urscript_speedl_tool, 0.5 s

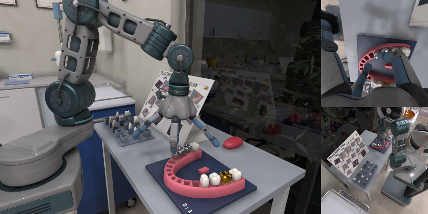R 45 286 538, -4 100 0, 98 4 -18, 160, tips 0 -126 136, 24 0 157, 0 125 137, -24 0 158. Base. Camera 383, 0 30 96, 100 0 0

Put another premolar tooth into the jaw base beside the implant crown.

speedl(in_tool([0.161, -0.152, 0.013, -0.04, 0.02, 0.42]), a=5)
rq_move(0)
set_thumb([0.000, 0.000, 0.000])
set_index([0.000, 0.000, 0.000])
set_middle([0.000, 0.000, 0.000])
set_ring([0.000, 0.000, 0.000])
set_base([0.000, 0.000, 0.000])
